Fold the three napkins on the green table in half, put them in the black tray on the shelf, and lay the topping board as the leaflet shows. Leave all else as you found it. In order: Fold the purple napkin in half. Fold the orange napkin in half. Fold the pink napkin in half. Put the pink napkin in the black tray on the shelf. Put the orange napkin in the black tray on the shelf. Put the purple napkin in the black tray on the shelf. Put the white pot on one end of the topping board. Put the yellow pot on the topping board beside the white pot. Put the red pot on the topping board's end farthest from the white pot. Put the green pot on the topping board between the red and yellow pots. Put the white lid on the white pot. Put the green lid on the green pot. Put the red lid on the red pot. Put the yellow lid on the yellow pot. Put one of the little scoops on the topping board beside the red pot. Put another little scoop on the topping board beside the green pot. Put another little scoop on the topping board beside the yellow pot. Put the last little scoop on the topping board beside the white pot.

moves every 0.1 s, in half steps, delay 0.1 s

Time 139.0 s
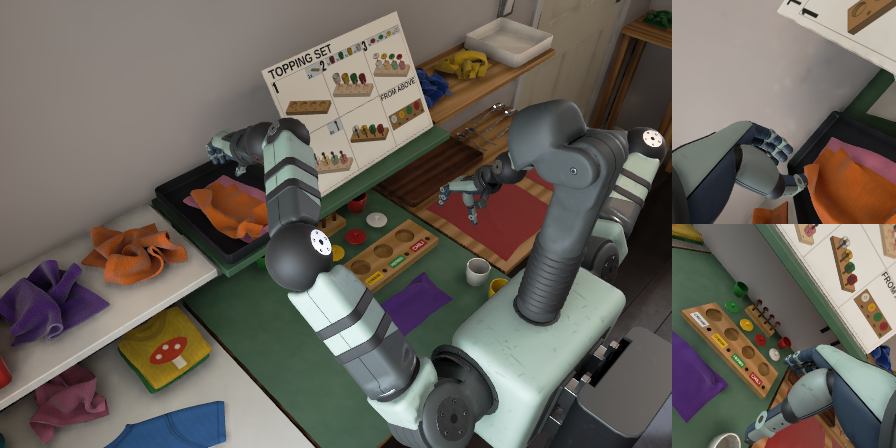C544 R570722494500600500432500573081t513489603i518587605m503590606r490591603e652667477 L446670472476594525564535432027t513483605i518442605m504443606r489441602e487637376

L486534517507500505500i500506500m500505500r500505500
L487534515504500505500t500495500i500506500m500505500r500505500
L487534515504500505500t500495500i500505500r500505500
L487534515505500503500t500495500r500505500
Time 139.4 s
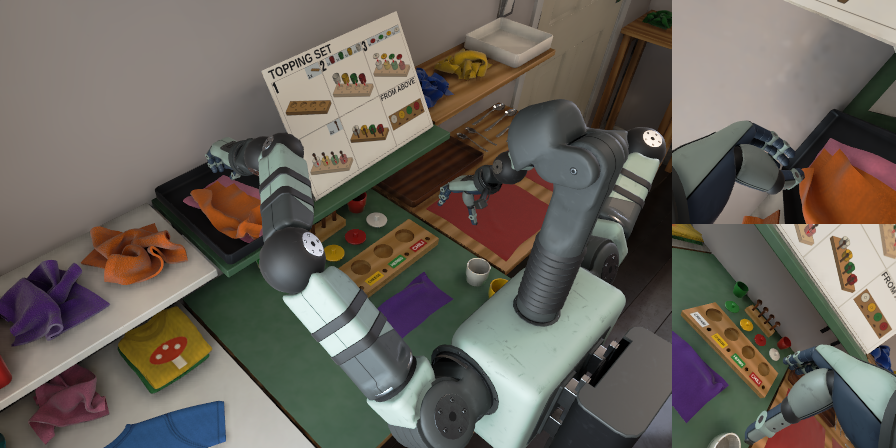C544 R570722494500600500432500573081t513489603i518587605m503590606r490591603e652667477 L442678477472592528563540433014t513476605i518449606m504450606r489447602e485641378

L485538514505500503500t500497499i500503499m500502499
L484540516t501491497i500506498m500503498
L486538517503500502500t500498500i499500500m499500500
L487538515505500503500i500498501m500499501
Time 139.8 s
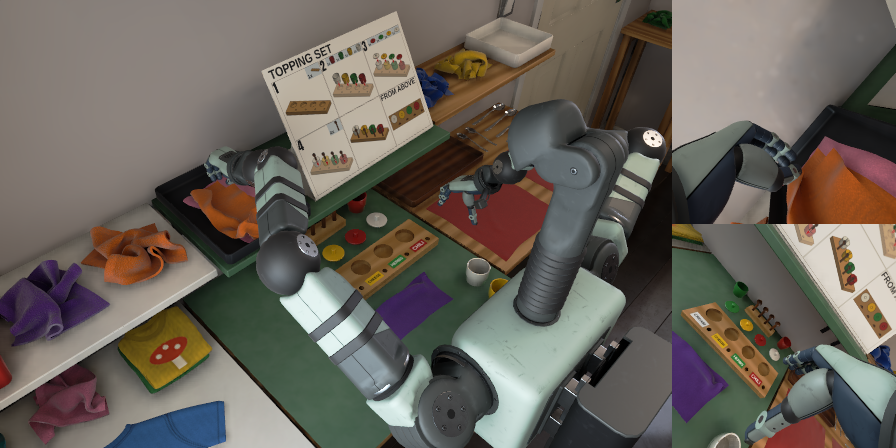C544 R570722494500600500432500573081t513489603i518587605m503590606r490591603e652667477 L439686481471590531562543434003t513469603i518454604m504453604r489451602e483646381

L489536512i500497501m500499501
L493532507
L495528504502500501500
L498522499e489520505
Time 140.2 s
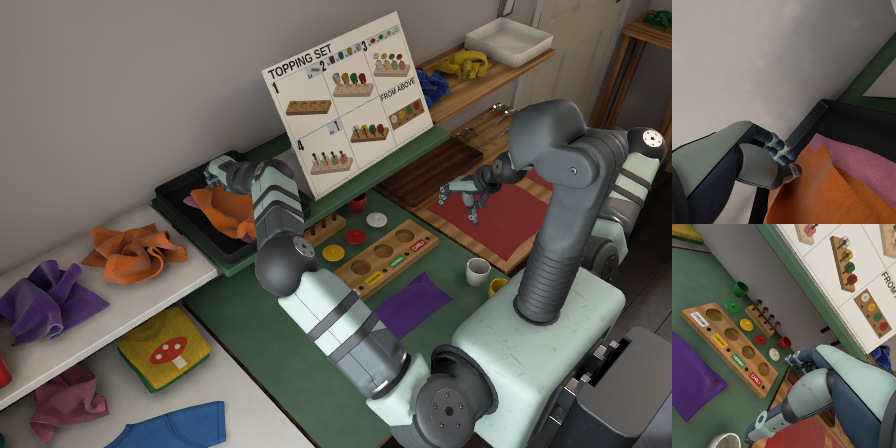C544 R570722494500600500432500573081t513489603i518587605m503590606r490591603e652667477 L437693484469589533562545435006t513470605i518451605m503451606r489451602e482651384

L499518497
L499516494
L499514494
L501510496
